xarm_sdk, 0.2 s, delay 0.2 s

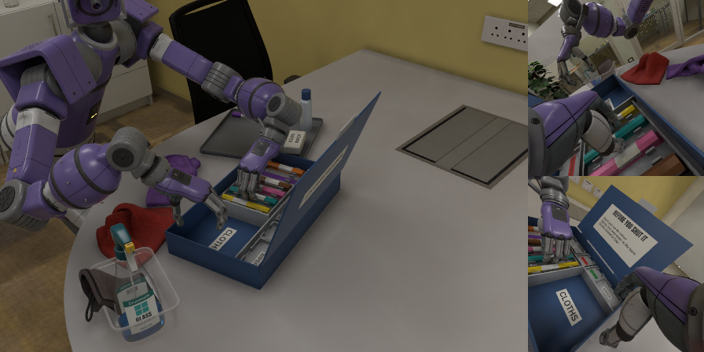R 523 -346 133, 8 1 -100, 96 26 8, 72, tips 15 3 124, 21 90 126, 4 91 125, -13 91 121. L 547 -113 50, -8 -12 -99, 28 95 -14, 19, tips 15 -30 125, 21 -64 125, 4 -63 125, -13 -63 121. Base. Camera 966 -1146 847, -28 78 -56, 95 32 -4
right.set_servo_cartesian([522.7, -346.3, 132.8, 175.4, 0.4, 105.1])
right.set_gripper_position(638)
right.move_thumb(15.1, 3.3, 124.4)
right.move_index(21.4, 90.0, 125.8)
right.move_middle(4.1, 90.8, 125.4)
right.move_ring(-12.7, 91.3, 121.5)
left.set_servo_cartesian([547.0, -112.8, 50.5, -172.2, -2.7, 163.0])
left.set_gripper_position(164)
left.move_thumb(14.7, -29.9, 124.6)
left.move_index(20.8, -63.5, 125.3)
left.move_middle(3.8, -63.3, 125.3)
left.move_ring(-12.8, -63.3, 121.3)
base.move(0.0, 0.0, 0.0)

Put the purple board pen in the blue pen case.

right.set_gripper_position(637)
right.move_thumb(15.2, 3.2, 124.4)
right.move_index(21.4, 89.7, 125.8)
right.move_middle(4.2, 90.4, 125.4)
right.move_ring(-12.7, 90.9, 121.4)
left.set_servo_cartesian([546.2, -109.3, 76.6, -172.2, -2.7, 163.0])
left.set_gripper_position(167)
left.move_thumb(14.8, -30.3, 124.7)
left.move_index(20.7, -63.3, 125.4)
left.move_middle(3.9, -63.0, 125.3)
left.move_ring(-12.8, -63.8, 121.3)
base.move(0.1, -0.1, 0.0)
